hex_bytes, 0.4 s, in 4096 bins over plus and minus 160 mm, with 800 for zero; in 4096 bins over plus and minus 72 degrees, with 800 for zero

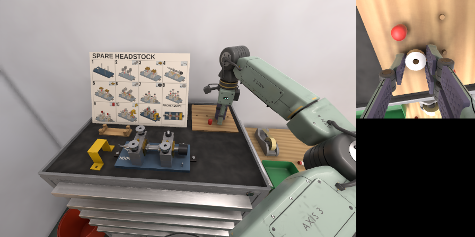R 182 357 470, 0 100 0, 27 -1 96, 29. Base. Camera 1348, 0 61 80, 100 0 0

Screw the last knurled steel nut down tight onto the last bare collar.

8017F87DB8008007F9D95800800800
